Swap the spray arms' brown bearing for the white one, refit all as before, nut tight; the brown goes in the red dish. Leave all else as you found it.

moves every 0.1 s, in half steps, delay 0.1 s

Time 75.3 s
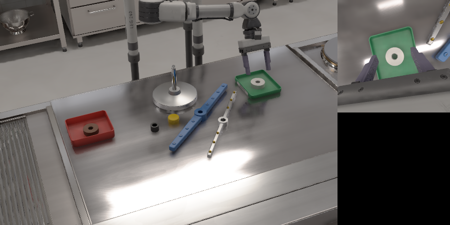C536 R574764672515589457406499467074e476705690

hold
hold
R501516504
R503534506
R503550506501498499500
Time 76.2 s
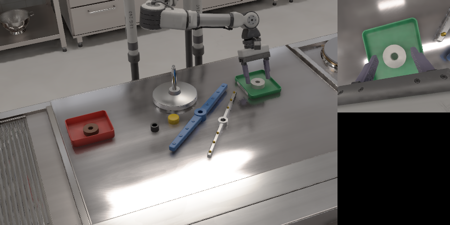C536 R575776673516589458406500466074e477711688

hold
hold
R500500500500500500466
hold
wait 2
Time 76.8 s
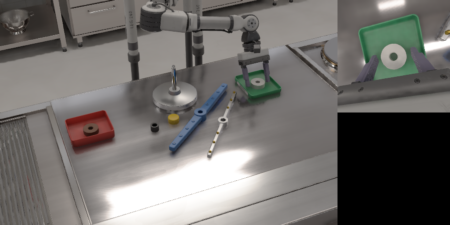C536 R575778673516589457406500466074e477712688

hold
hold
hold
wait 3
R499474499500502500500
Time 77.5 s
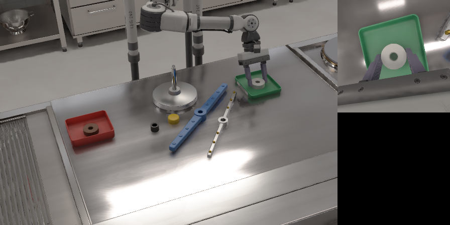C536 R575778673516589457406500466053e477712688

R493448498500504500500
R470434495500508500500
R444434491499514501500
R420440486500518500500
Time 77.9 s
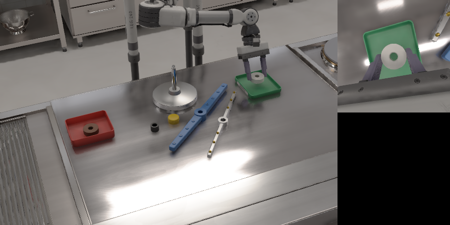C536 R572770672514589457405500469053e475708689

R403446483500522500500
R394448480500522500500
R394448480500522500500
R394450483501522501500
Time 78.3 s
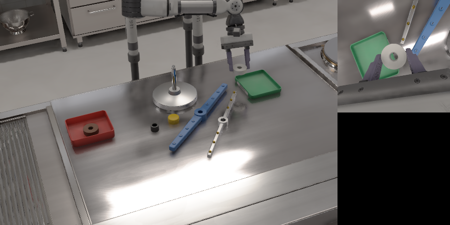C536 R553758669508589455402501483053e458701695

R394450483500522503500
R394450480499520501500
R394452480500522500500e426492553
R390460481500522500500
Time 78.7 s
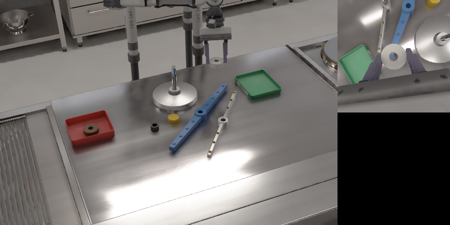C536 R531747665501589454400500498053e441696706

R389470480501522501500
R389482480501520501500
R393492481500520500500
R414500486499516501500
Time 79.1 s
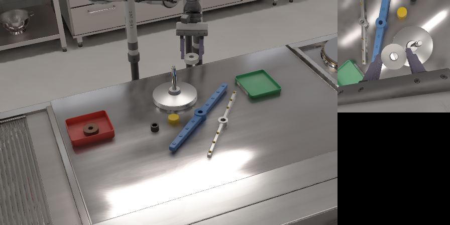C536 R508741661494589455401500513053e427696718

R441502491499512501500
R470502495
hold
R499500499
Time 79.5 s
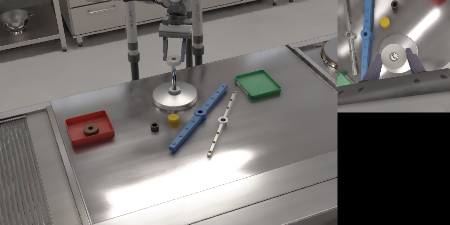C536 R494741659490589455402500522053e420698725

hold
hold
R501510501
R501520501
R500526500
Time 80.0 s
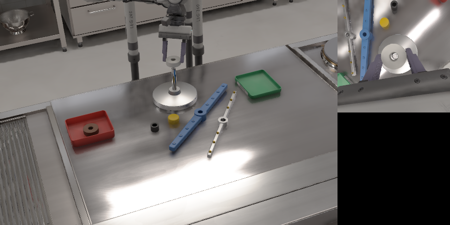C536 R494742659490589455402500522053e420698725

R500528500
R500528500
R500534500
R500548500
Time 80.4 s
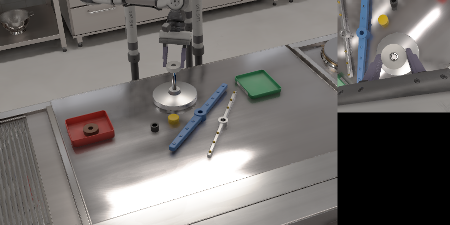C536 R494748659490589455402500522053e419701724

R501564501
R500570500
R500570500
R500554500
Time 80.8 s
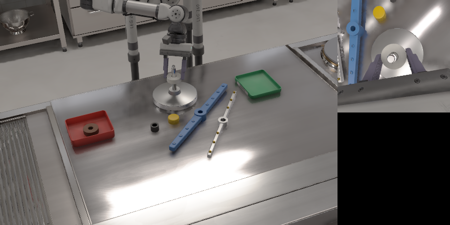C536 R494761659490589455402500522053e418706723

R501538501
R501526501
R501520501
hold
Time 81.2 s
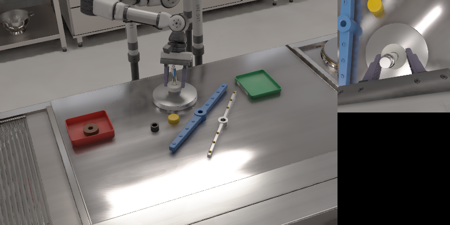C536 R494769659490589455402500522053e418710722

R500504500
hold
hold
R500504500503500500515
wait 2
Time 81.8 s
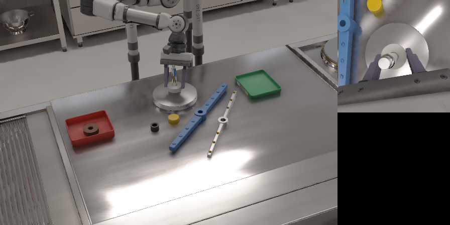C536 R494769659490589455402500522053e418711722

R500504500500500500500
hold
hold
R500488500
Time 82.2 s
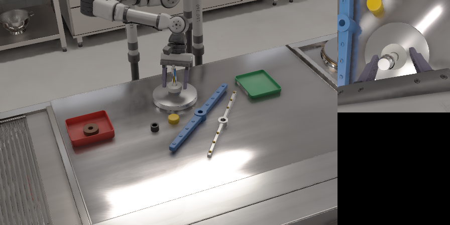C536 R494770659490589455402500522068e418711722

R500466500
R500440500
R500420500
R499408499
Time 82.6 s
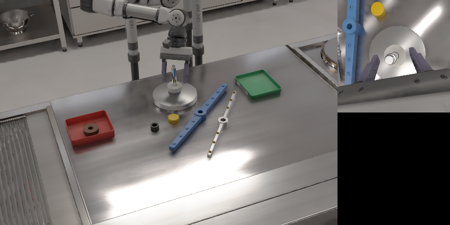C536 R494761659490589455402500522068e418708723

R499406499e508462509
R503414494500500500496e513468502
R509430486e520472492
R522454468
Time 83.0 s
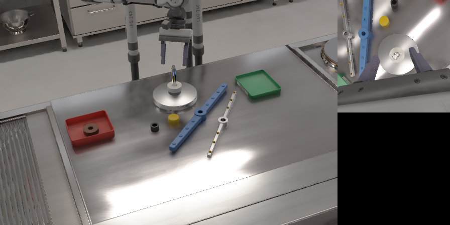C536 R495743658490589455402500522067e419700724

R538482444503500500500
R549512427
R555536419
R552554422500498500500
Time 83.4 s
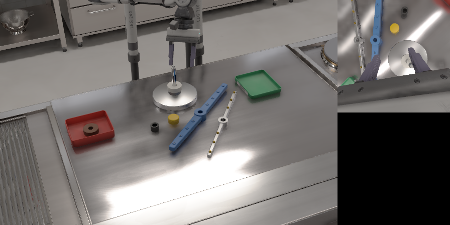C536 R503740646490590457402500522064e428697716

R548570431501498499500
R542582440501498499500
R539584443
R533574451500498500500
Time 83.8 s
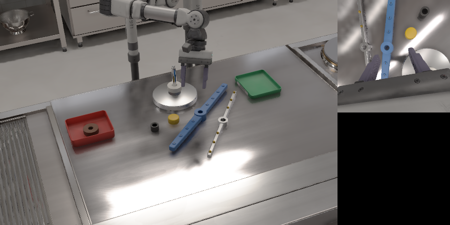C536 R512755632491590458402500521064e439703704

R525556465
R514534478
hold
hold
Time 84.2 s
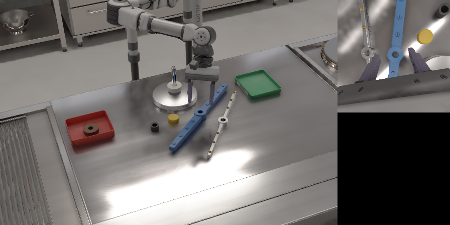C536 R517765625491591458402500520064e446710698

hold
R500518500
R500536500
R500550500
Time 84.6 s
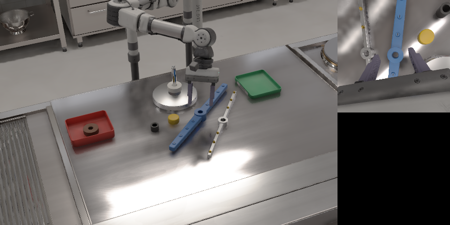C536 R517767625491590458402500520064e446711698

R500554500
R500548500
R500536500
R500518500
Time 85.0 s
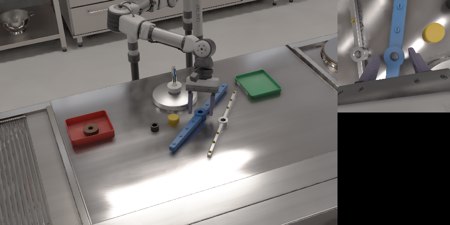C536 R517777625491590458402500520064e446716697

hold
hold
R500500500500500500466
hold
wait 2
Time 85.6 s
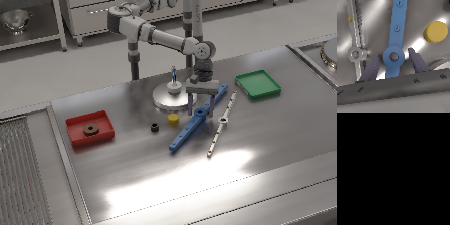C536 R517779625491590458402500520064e446717697

hold
hold
hold
hold
R499478501500502500500
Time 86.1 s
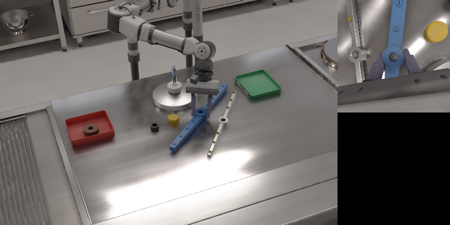C536 R517779625491590458402500520042e446717697

R497456503500506500500
R490432513500514500500
R484420524500524500500
R477412536500530500500
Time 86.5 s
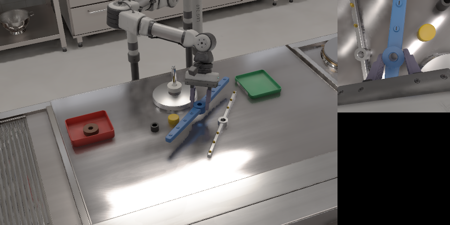C536 R515769627488590459404500527042e445713698

R471410545500534500500
R467410549500536500500
R464414552501536501500
R457424562501536501500
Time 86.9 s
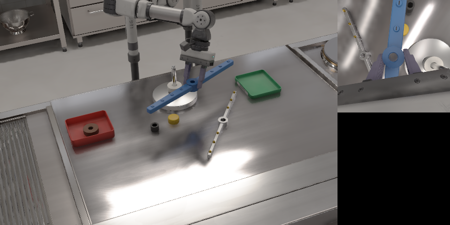C536 R510750637479591463413501550042e443702702

R451440573500536500500e468466536
R445464578500534500500
R446484577501532501500
R455496563501526501500
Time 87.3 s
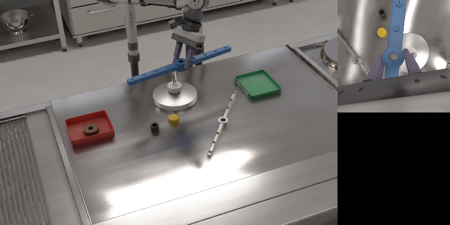C536 R499740651471591469428500570042e437694709

R471502545500518500500
R484502524500510500500
hold
hold
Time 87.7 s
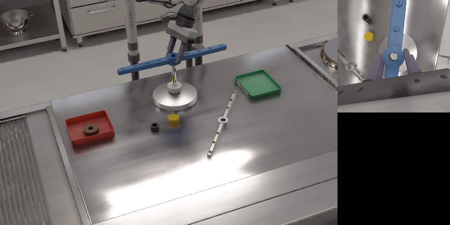C536 R494740659467590473437500577042e432692715

hold
R500512500
R500522500
R500528500
R501528501
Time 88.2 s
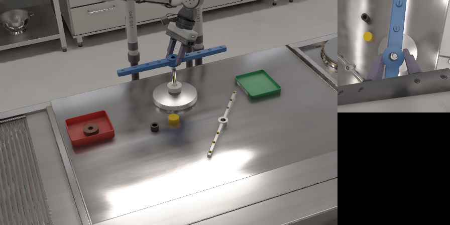C536 R494742659467590473437500577042e432693714

R501534501
R500540500
R500556500
R500568500
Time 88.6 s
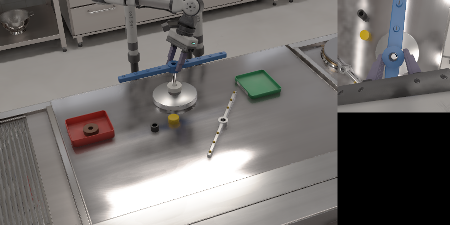C536 R494750659467590473437500577042e431696713

R500562500
R499546501
R500530503
R501520501
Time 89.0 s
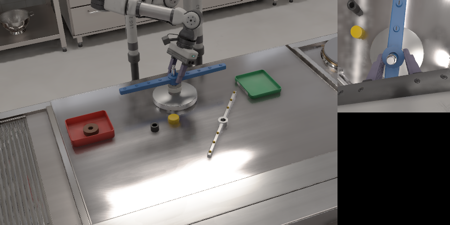C536 R494762659467590473437500577042e431702711

R500510500
hold
hold
R500504500500500500516
hold
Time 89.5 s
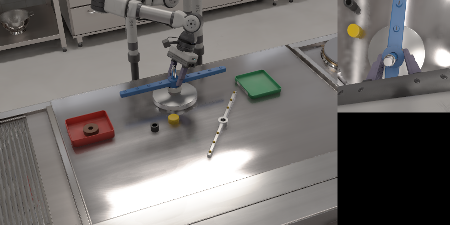C536 R494764659467590473437500577042e431703711

hold
hold
hold
hold
R500486500
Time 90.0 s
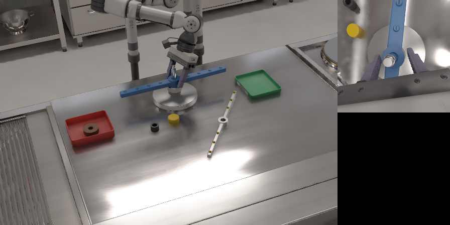C536 R494765659467590473437500577058e431703711

R500464500e499490504
R500438500
R500418500
R500410497
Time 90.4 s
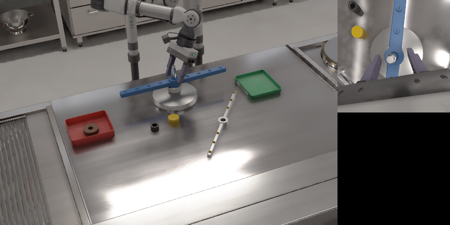C536 R494758659467590473436500577058e431701712

R497412494
R492430480501496501491
R484458457501490501500
R476490432500484500500
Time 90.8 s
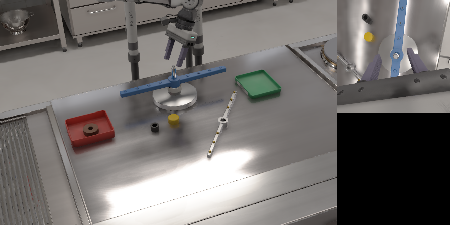C536 R493740658467590473436500577058e432693714

R469514410500478500500
R465534403500476500500
R463550405497476500500
R466562410497476500500
